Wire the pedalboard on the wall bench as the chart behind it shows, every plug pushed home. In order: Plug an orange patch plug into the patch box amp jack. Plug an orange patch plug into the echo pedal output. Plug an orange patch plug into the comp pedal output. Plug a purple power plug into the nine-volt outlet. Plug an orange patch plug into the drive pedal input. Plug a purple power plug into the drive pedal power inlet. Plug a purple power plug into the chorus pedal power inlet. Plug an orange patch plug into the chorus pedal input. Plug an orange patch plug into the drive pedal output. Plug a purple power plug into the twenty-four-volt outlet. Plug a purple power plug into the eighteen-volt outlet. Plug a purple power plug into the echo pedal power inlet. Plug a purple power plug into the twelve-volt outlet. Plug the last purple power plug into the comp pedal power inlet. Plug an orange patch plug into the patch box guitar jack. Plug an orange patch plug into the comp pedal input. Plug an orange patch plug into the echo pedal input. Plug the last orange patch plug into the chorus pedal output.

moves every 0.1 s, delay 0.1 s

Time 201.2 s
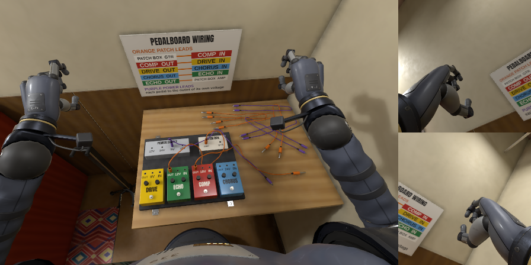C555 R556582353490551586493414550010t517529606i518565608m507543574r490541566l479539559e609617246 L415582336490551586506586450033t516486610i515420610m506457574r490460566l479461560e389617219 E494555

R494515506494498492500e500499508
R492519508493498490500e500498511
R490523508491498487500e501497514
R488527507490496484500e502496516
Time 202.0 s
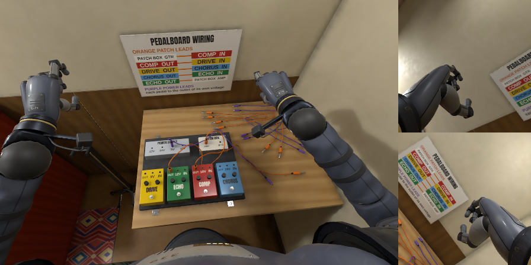C555 R548607358511573567450445567010t517529606i518565608m507543574r490541566l479539559e610614259 L415582336490551586506586450033t516486610i515420610m506457574r490460566l479461560e389617219 E494555

R490542497484485471500e503489523
R493542494484483469500e503487523
R497542491484481468500e503486523
R503541489483478467500e503484522
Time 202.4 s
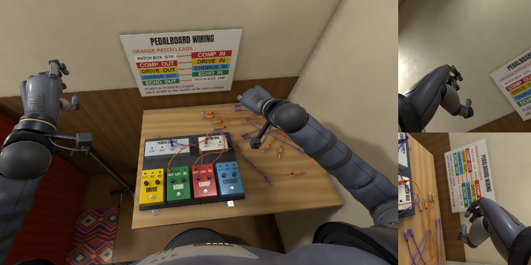C555 R545624356530577556422486561010t517529606i518565608m507543574r490541566l479539559e610610266 L415582336490551586506586450033t516486610i515420610m506457574r490460566l479461560e389617219 E494555

R508539486481475467500e503483522
R513536484480473467500e503482521
R519533483479472468500e503482520
R524528482478471470500e504480519
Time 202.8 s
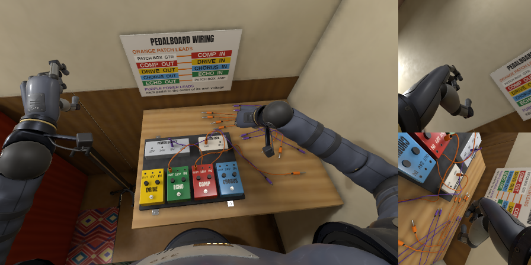C555 R551641349548572550412542524010t517529606i518565608m507543574r490541566l479539559e612603275 L415582336490551586506586450033t516486610i515420610m506457574r490460566l479461560e389617219 E494555

R528523481477470472500e504480517
R531518481476469475500e504480515
R533514482474470478500e504480514
R534509482473472481500e503480513
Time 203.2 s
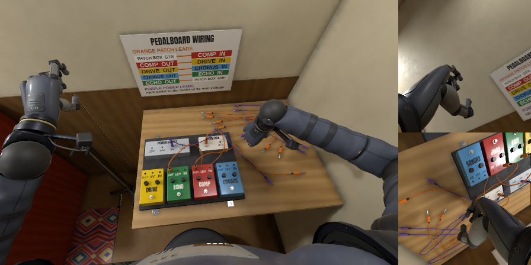C555 R566651340554568550445573461010t517529606i518565608m507543574r490541566l479539559e614592284 L415582336490551586506586450033t516486610i515420610m506457574r490460566l479461560e389616219 E494555

R535505482472474484500e503480511
R534502482472476488500e503481509
R533499482473479491500e503483507
R531496483474482493500e503484506
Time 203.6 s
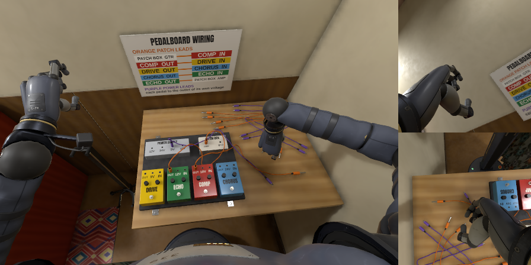C555 R581652332552576540481556419010t517529606i518565608m507543574r490541566l479539559e616584288 L415582336490551586506586450033t516486610i515420610m506457574r490460566l479461560e389617219 E494555

R528494485475484496500e503485505
R525493486476486498500e503486504
R522493486479489499500e502488504
R518492488481491500500e501491503
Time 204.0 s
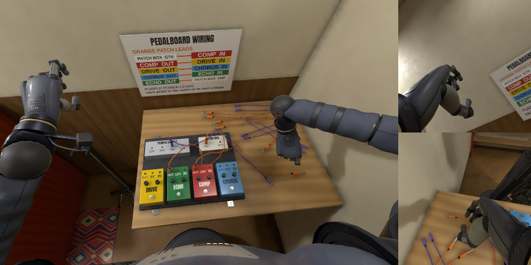C555 R591650325549584524501527404010t517529606i518565608m507543574r490541566l479539559e617579289 L415582336490551586506586450033t516486610i515420610m506457574r490460566l479461560e389617219 E494555

R515492490484493501500e501492502
R513494491487495501500e501492502
R510495493490497501500e501494501
R506496496493498501500e501497500
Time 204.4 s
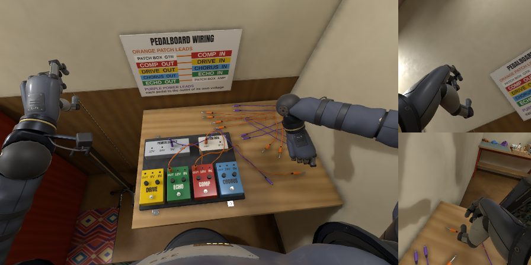C555 R597647320546588509510505401010t517529606i518565608m507543574r490541566l479539559e618575290 L415582336490551586506586450033t516486610i515420610m506457574r490460566l479461560e389617219 E494555

R503498497496499501500e500498501
hold
R500500500
hold
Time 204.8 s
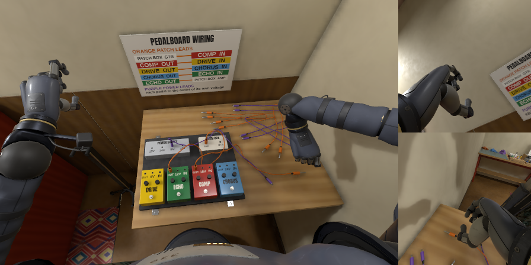C555 R599647319545589506512500401010t517529606i518565608m507543574r490541566l479539559e618574290 L415582336490551586506586450033t516486610i515420610m506457574r490460566l479461560e389617219 E494555

hold
R500512500t500498500i499502500e496502504
R500525500e492505508
R500536500t500498500i500502500e489511509
R500543500500499500500e486517509
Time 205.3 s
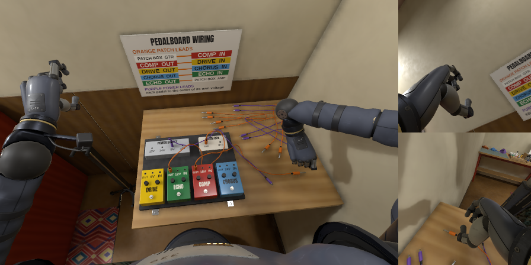C555 R599654319545589505511500401012t517528606i517567608m507543574r490541566l479539559e617575291 L415582336490551586506586450033t516486610i515420610m506457574r490460566l479461560e389617219 E494555

R500546500
R500545500
R500537499500500500500
R500526499
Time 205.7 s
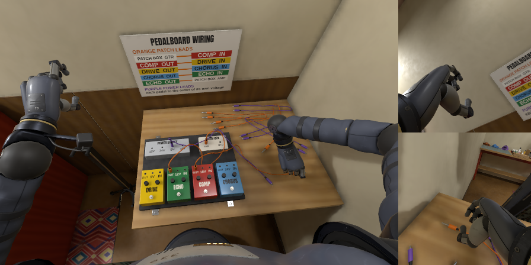C555 R599674319545589505512500401013t517527606i517567608m507543574r490541566l479539559e610584295 L415582336490551586506586450033t516486610i515420610m506457574r490460566l479461560e389617219 E494555

R500513500
hold
hold
hold
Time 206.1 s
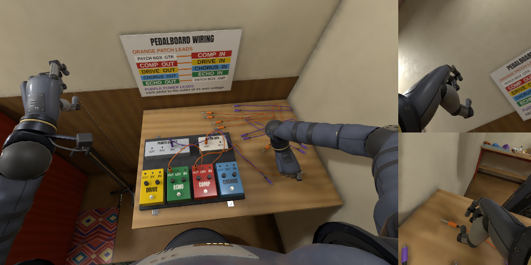C555 R599679319545589505512499401013t517527606i517567608m507543574r490541566l479539559e607588295 L415582336490551586506586450033t516486610i515420610m506457574r490460566l479461560e389617219 E494555

hold
R511513500500502500500
R521525501501505500500
R519526500
R511521501500501501500
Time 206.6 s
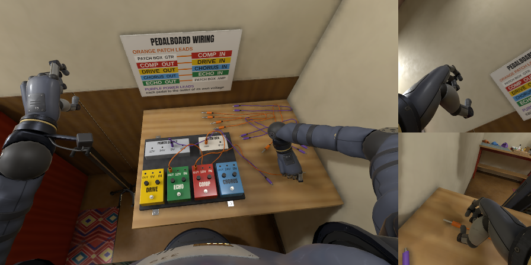C555 R604684319546589504509500400013t517527606i517567608m507543574r490541566l479539559e606590295 L415582336490551586506586450033t516486610i515420610m506457574r490460566l479461560e390617219 E494555

R506515500
R503510500
R501506500
R500504500
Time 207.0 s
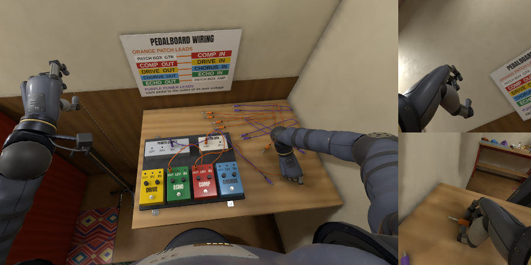C555 R607692320545589503508500400013t517527606i517567608m507543574r490541566l479539559e603594295 L415582336490551586506586450033t516486610i515420610m506457574r490460566l479461560e389617219 E494555

hold
hold
hold
hold
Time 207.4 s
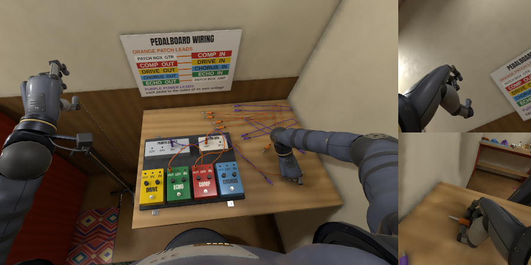C555 R607692320545589504508500400013t517527606i517567608m507543574r490541566l479539559e602595295 L415582336490551586506586450033t516486610i515420610m506457574r490460566l479461560e390617219 E494555

Rt500504500i500496500
Rt500505500i500495500
hold
Ri501495500
Ri501495500
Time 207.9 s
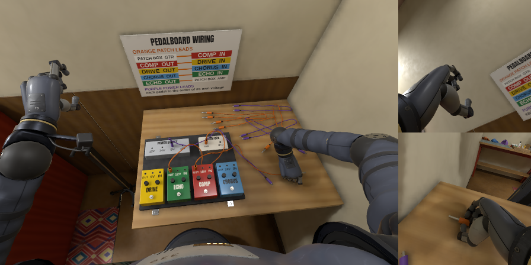C555 R607692320545589504508500400007t518531606i518563608m507543574r490541566l479539559e602595295 L415582336490551586506586450033t516486610i515420610m506457574r490460566l479461560e390617219 E494555

Rt500501500
Rt500502500i500495500
Rt500499500i500499500
Rt500503499i500496499m500500498r500500498l500500499
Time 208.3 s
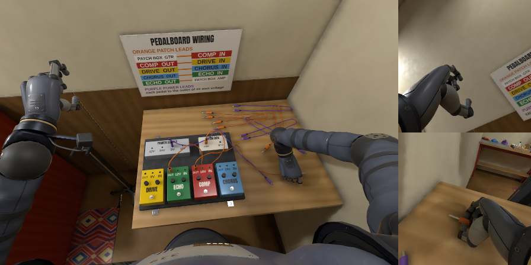C555 R607692320545589504508500400004t518532606i519559608m507543574r490541566l479539559e602595295 L415582336490551586506586450033t516486610i515420610m506457574r490460566l479461560e390617219 E494555

Rt500505498i501495498m500500497r500500497l501500497
Rt500505498i501496498m500500497
Ri501496498m500500497r500500497l501501497
Rm500500497r500500497l501501498
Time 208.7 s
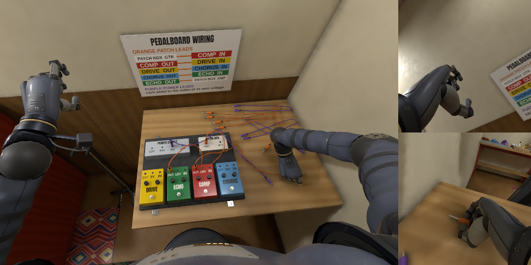C555 R607692320545589504508500400002t518533606i519557608m507543572r490540563l479539557e602595295 L415582336490551586506586450033t516486610i515420610m506457574r490460566l479461560e390617219 E494555

Rt500501499i500498499m500500497l500500498
Rm500500497r500501498l500500498
Rt500502499i500497498m500501498
R501497500t500505498i501494497
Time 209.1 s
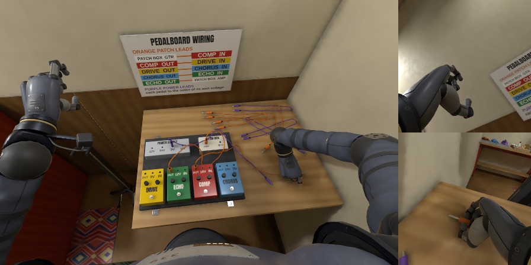C555 R607692320545589504508500400002t518533606i518558608m507543568r490541560l479540554e602595295 L415582336490551586506586450033t516486610i515420610m506457574r490460566l479461560e390617219 E494555

R501492500t501508496i502491495m500501498r500501498l500501499
R499483500m500500497l500501498
R497475499t501509496i502490495m500500497r500501497
R496471499m500501498l500501498e514481500
